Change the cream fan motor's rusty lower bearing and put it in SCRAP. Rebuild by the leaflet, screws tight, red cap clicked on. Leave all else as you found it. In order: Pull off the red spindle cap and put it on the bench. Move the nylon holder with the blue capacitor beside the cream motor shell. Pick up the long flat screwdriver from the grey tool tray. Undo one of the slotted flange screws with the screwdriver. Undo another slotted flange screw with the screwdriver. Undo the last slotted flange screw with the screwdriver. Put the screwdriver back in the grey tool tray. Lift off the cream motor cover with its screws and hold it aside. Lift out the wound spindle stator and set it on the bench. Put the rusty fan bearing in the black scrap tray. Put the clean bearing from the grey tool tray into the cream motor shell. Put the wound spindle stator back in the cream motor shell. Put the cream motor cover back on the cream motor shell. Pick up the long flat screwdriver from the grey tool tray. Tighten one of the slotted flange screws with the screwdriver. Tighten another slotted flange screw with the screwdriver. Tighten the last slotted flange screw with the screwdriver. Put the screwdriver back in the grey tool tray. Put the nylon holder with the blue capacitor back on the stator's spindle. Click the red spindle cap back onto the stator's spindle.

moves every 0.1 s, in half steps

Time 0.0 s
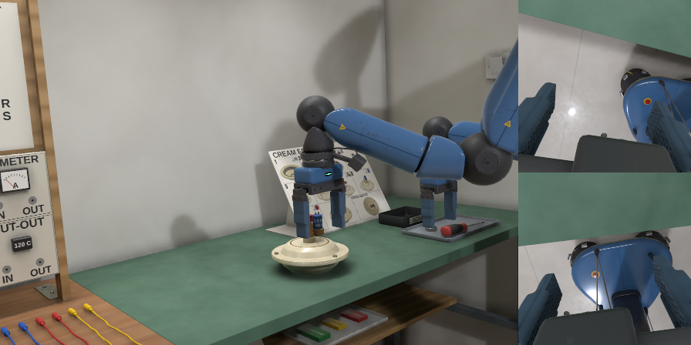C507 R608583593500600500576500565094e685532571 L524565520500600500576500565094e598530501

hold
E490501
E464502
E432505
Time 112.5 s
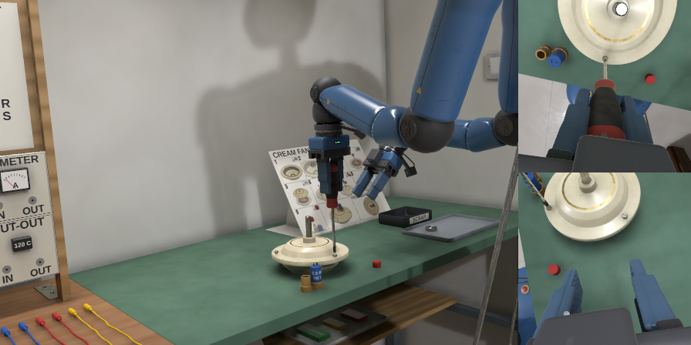C507 R564566615440574469454500589050e645521567 L537554573500600500583500556030e573514504

L500500500500618500500
L502500499500608500500
L502500499500568500500
hold
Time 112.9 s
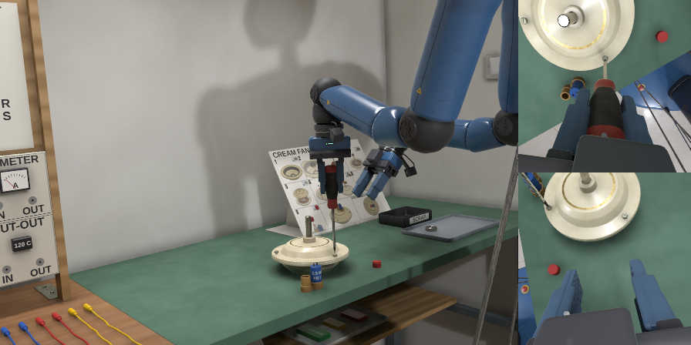C507 R564566615440574469454500589050e645521567 L538555573500600500599500488030e573514504

hold
L500500500500500500500
hold
L500498500500502500500
L500498500500508500500
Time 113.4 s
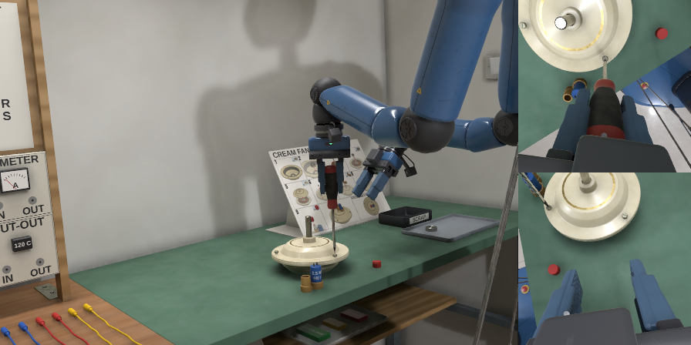C507 R564566615440574469454500589050e645521567 L538555573500600500599500483030e573514504

L501500502500510500500
L501506502500496500500
L500510500500472500500
L499508498500432500500
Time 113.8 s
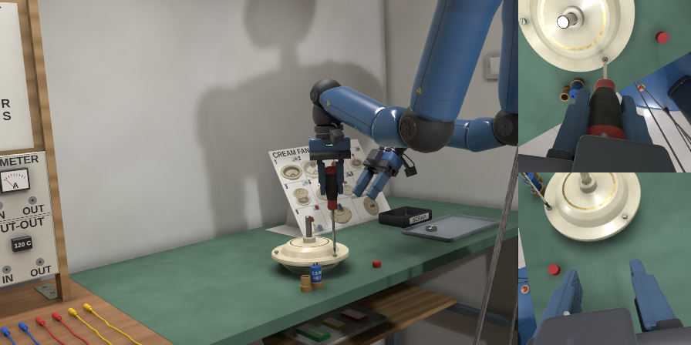C507 R564566615440574469454500589050e645521567 L538556573500600500599500489030e573514504

L499508498500398500500
L499508498500384500500
L499508498500382500500
L499508498500380500500
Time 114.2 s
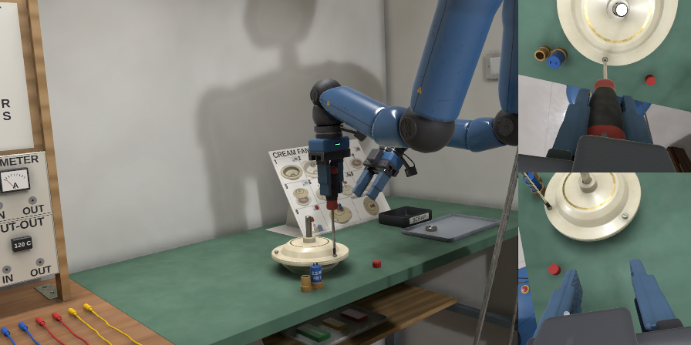C507 R564566615440574469454500589050e645521567 L537556573500600500569500573030e573514504

L501508497500380500500
L501506497500380500500
L501506497500380500500
L501506497500380500500
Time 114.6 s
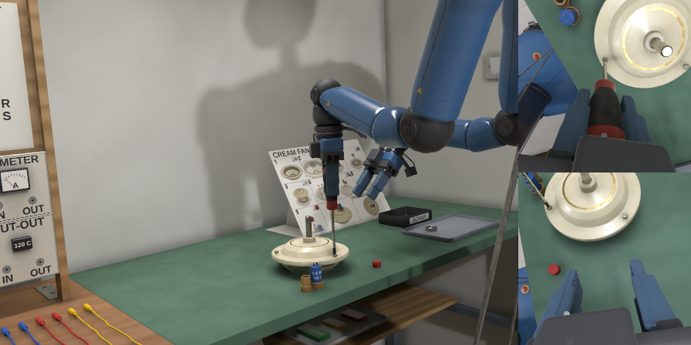C507 R564566615440574469454500589050e645521567 L537556573500600500485500599030e573514504

L501506497502382499500
L501502497502382499500
L502498499500392500500
L502490499500448500500
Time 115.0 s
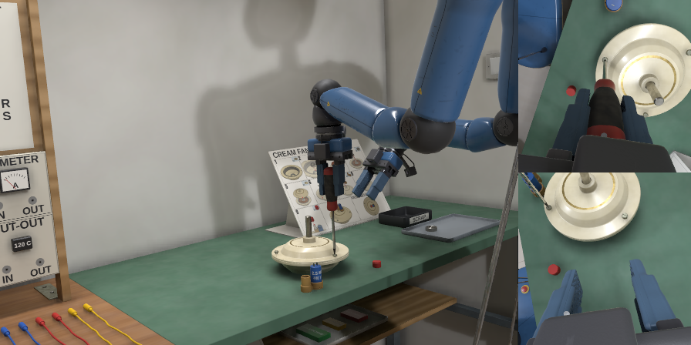C507 R564566615440574469454500589050e645521567 L537556573500600500419500558030e573514503

L500484500500514500500
L500488500500568500500
L500496500500602500500
L500498500500614500500
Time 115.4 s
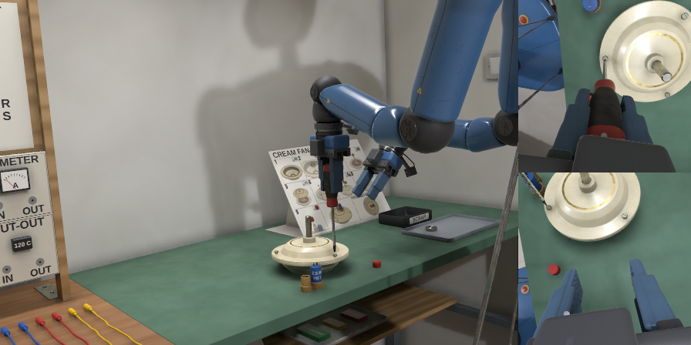C507 R564566615440574469454500589050e645521567 L537554573500600500463500593030e573514504

L498498501500616500500
L499500503500618500500
L501500502500616500500
L500500500500616500500
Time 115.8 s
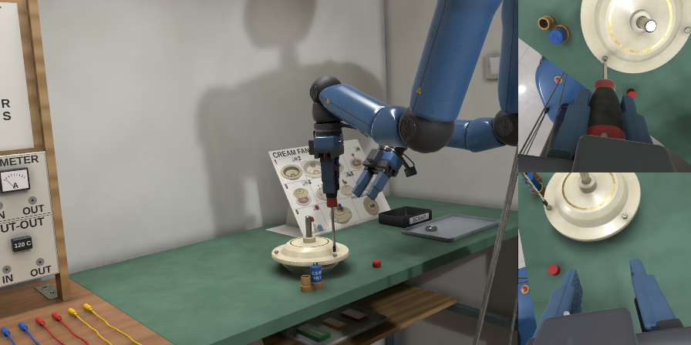C507 R564566615440574469454500589050e645521567 L537554573500600500548500588030e573514504

L500500500500616500500
L501500502500616500500
L503500501500618500500
L502502499500618500500
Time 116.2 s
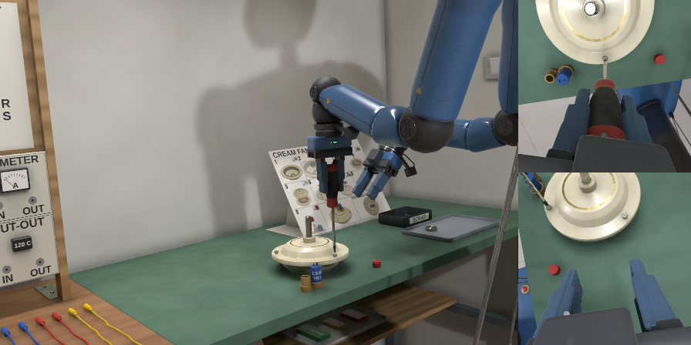C507 R564566615440574469454500589050e645521567 L537554573500600500596500528030e573514504

L502502499500616500500
L500502500500616500500
L500500500500610500500
L500500500500568500500
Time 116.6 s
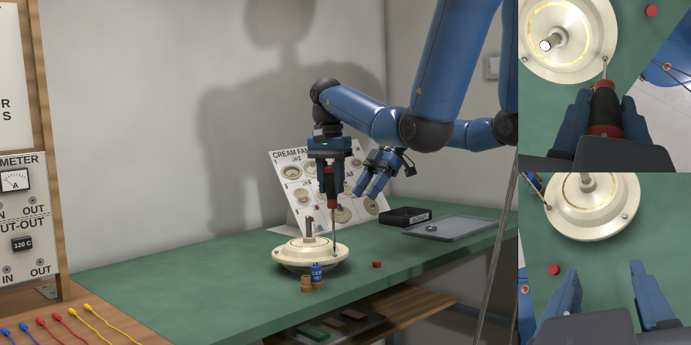C507 R564566615440574469454500589050e645521567 L538555573500600500580500440030e573514504

L502500499501524502500
hold
L500498500500500500500
L500498500
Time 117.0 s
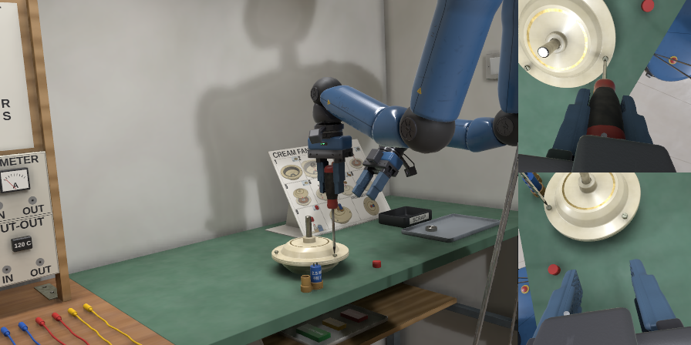C507 R564566615440574469454500589050e645521567 L538555573500600500577500437030e573514504

hold
L502500499500496500500
L502500499500490500500
L500506500500480500500
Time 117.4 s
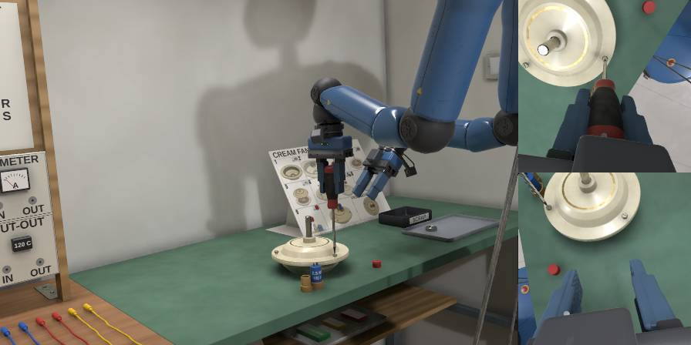C507 R564566615440574469454500589050e645521567 L538555573500600500581500441030e573514504

L500510500500464500500
L500508500500430500500
L500504500500400500500
L500504500500386500500
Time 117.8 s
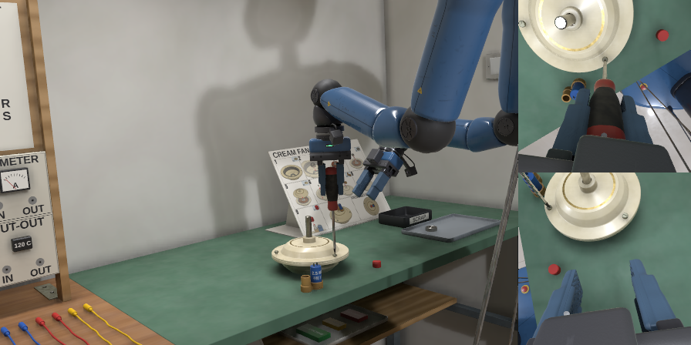C507 R564566615440574469454500589050e645521567 L538556573500600500600500496030e573514504

L499504498500382500500
L499504498500382500500
L499504498500382500500
L499502498500380500500
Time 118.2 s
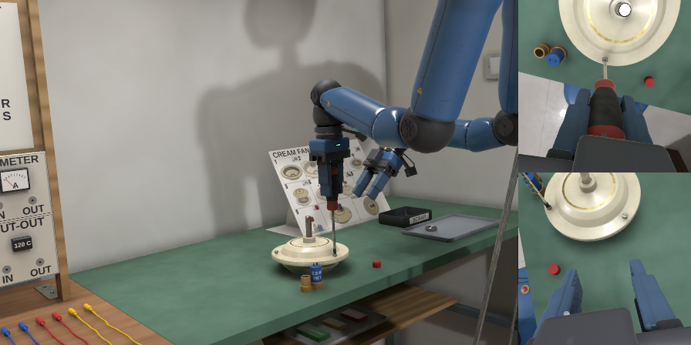C507 R564566615440574469454500589050e645521567 L537556573500600500565500576030e573514504

L499502498500380500500
L499502498500382500500
L501502497500382500500
L501502497500382500500
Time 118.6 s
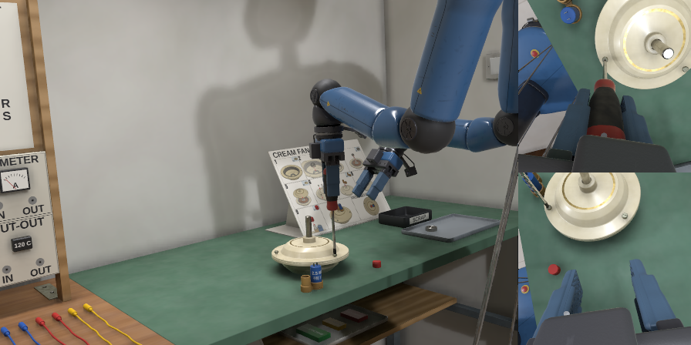C507 R564566615440574469454500589050e645521567 L537556573500600500482500598030e573514504

L501502497500382500500
L502502499500382500500
L502502499500380500500
L502500499500380500500
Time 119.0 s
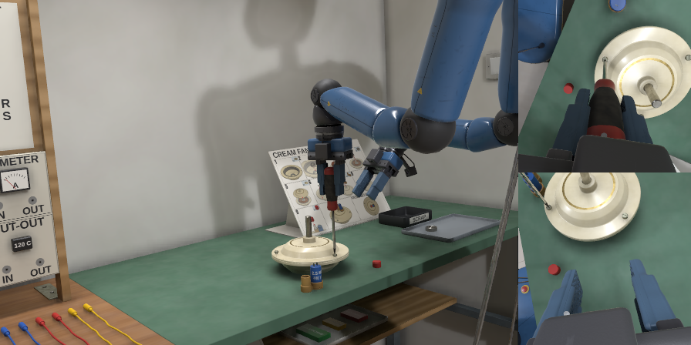C507 R564566615440574469454500589050e645521567 L538556573500600500412500547030e573514503

L502498499500392500500
L500490500500450500500
L500484500500514500500
L500488500500568500500
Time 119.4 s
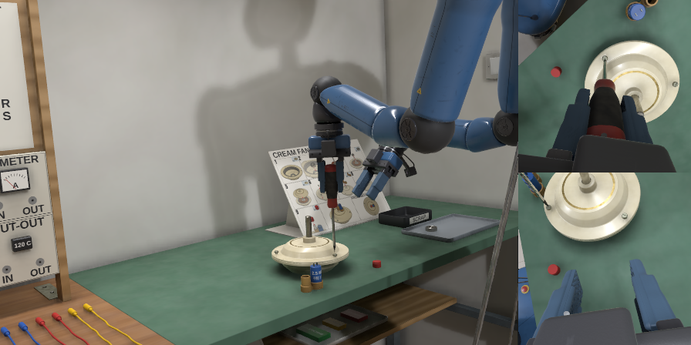C507 R564566615440574469454500589050e645521567 L538554573500600500404500528030e573514504

L500494500500602500500
L500498500500614500500
L500498500500616500500
L498500501500616500500
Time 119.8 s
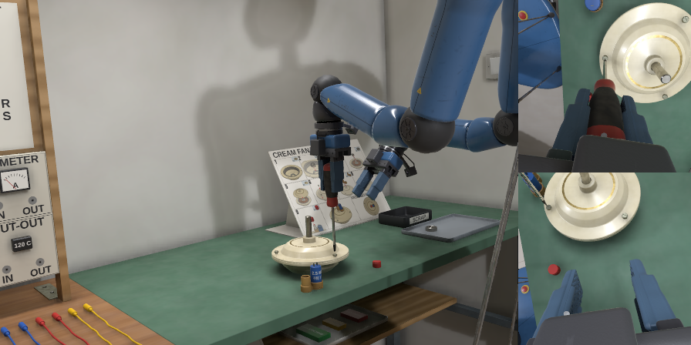C507 R564566615440574469454500589050e645521567 L538554573500600500459500591030e573514504

L498500501500616500500
L500500500500616500500
L500500500500618500500
L500500500500618500500
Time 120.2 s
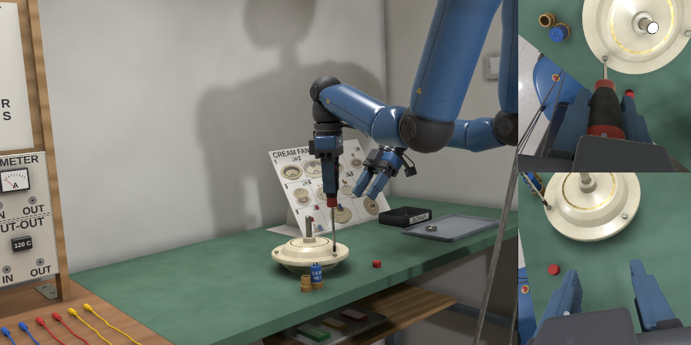C507 R564566615440574469454500589050e645521567 L537554573500600500534500594030e573514504

L500500500500616500500
L501502502500616500500
L501502502500618500500
L503500501500618500500
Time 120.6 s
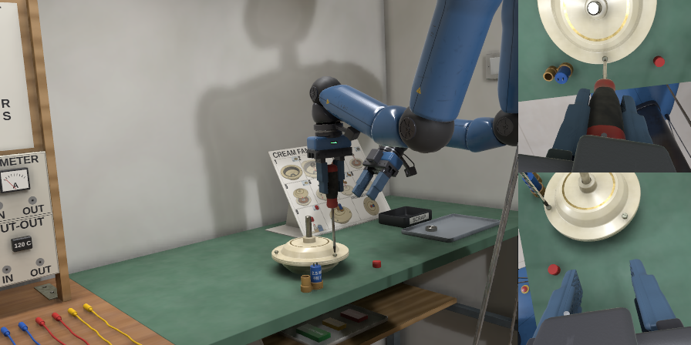C507 R564566615440574469454500589050e645521567 L537554573500600500598500521030e573514504

L502500499500608500500
L502500499500568500500
hold
L500500500
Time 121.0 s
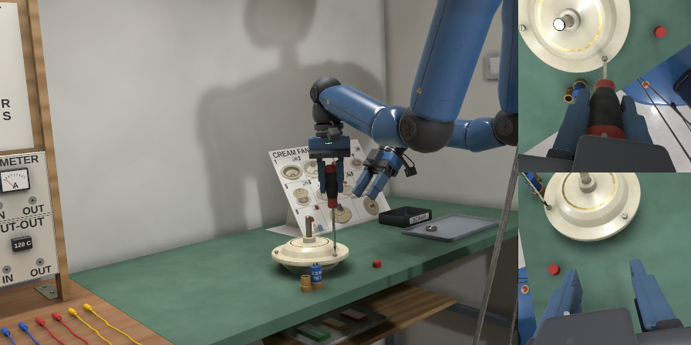C507 R564566615440574469454500589050e645521567 L538554573500600500598500481030e573514504

hold
hold
L500500500500498500500
L500500500500494500500
L500506500500482500500
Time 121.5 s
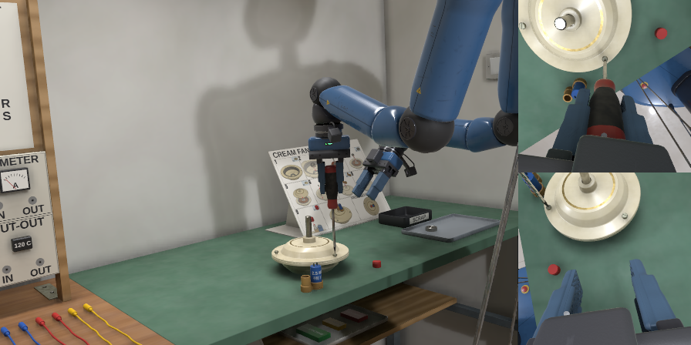C507 R564566615440574469454500589050e645521567 L538555573500600500599500485030e573514504

L500510500500466500500
L499508498500432500500
L499504498500398500500
L499504498500384500500
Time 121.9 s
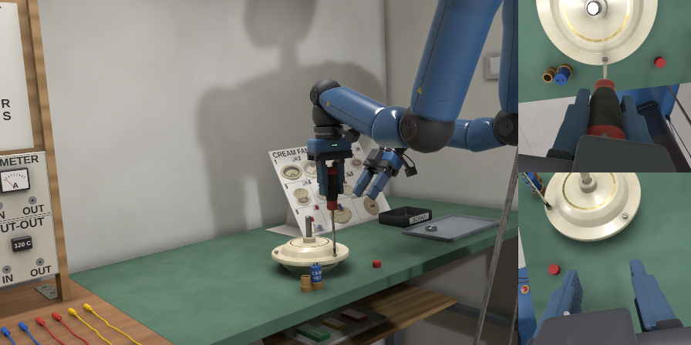C507 R564566615440574469454500589050e645521567 L537556573500600500591500542030e573514504

L499504498500382500500
L499504498500382500500
L499504498500382500500
L501504497500380500500
